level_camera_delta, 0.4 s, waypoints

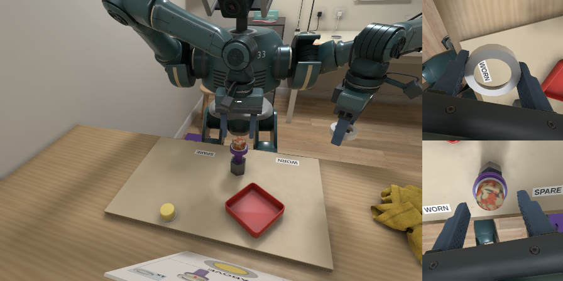R 55 346 475, 0 100 1, -99 0 16, 60. L 304 329 431, -1 100 0, -69 0 -72, 58. Base. Camera 509, -3 61 79, 100 5 0

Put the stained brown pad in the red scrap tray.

R502500499500500499500 L501500500500500500490 B500500500
